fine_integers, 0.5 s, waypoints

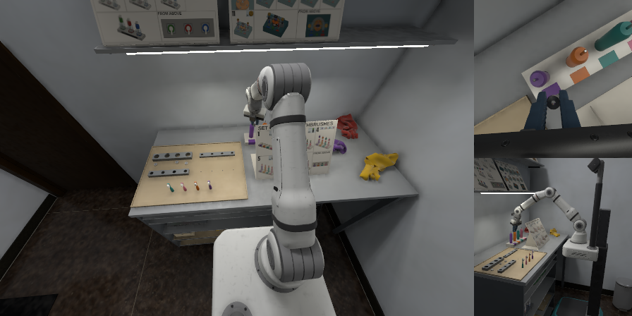R 733 -10 172, 26 -13 -96, -43 -90 0, 17. Base. Camera 0 145 759, 63 -4 -77, -7 -100 0
73311,-1040,17210,29696,-6667,4400,1678,0,0,0

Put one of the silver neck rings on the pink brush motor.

76871,-20521,20980,28900,-8900,4229,0,0,2,0
